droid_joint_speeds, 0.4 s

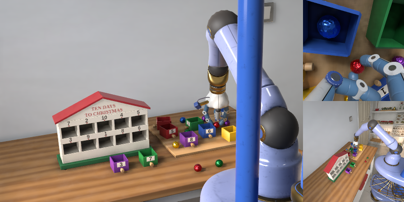R joints -7 42 -25 93 24 36 -7, 613 -110 32, 22 -8 -97, 91 -34 24, 31, tips 0 29 102, 18 10 148, -18 10 149. Torso joints 474. Base. Camera -856 625 683, 90 -29 -32, -32 -95 -5

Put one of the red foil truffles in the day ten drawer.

[-0.01, -0.03, -0.02, 0.00, -0.02, 0.03, 0.01, 0.81, 0.000, 0.000, 0.003, 0.001, 0.000, 0.004, 0.000, -0.001, 0.003, 0.000, 0.000, 0.000, 0.000]
